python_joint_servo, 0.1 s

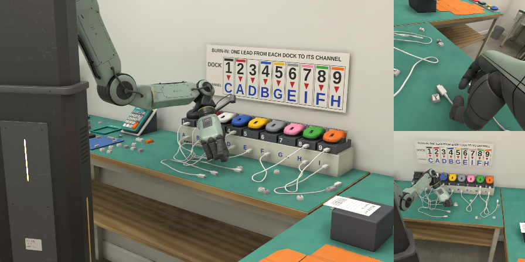R joints 40 17 71 -38 -102 141, 347 -426 35, 5 -36 -93, -100 -4 -3, 7, tips 22 38 129, 24 74 130, 8 53 90, -14 48 80. Torso joints 735. Base. Camera -1298 -671 552, 95 20 -24, 21 -98 0
arm.servo_j([0.703, 0.301, 1.243, -0.663, -1.780, 2.461])
arm.gripper.move(0.007)
arm.move_thumb(0.022, 0.038, 0.129)
arm.move_index(0.024, 0.074, 0.130)
arm.move_middle(0.008, 0.053, 0.090)
arm.move_ring(-0.014, 0.048, 0.080)
torso.move(0.735)
base.move(0.000, 0.000, 0.000)

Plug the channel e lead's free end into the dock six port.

arm.servo_j([0.709, 0.313, 1.212, -0.662, -1.763, 2.465])
arm.move_thumb(0.022, 0.037, 0.129)
arm.move_index(0.023, 0.076, 0.130)
arm.move_middle(0.008, 0.053, 0.089)
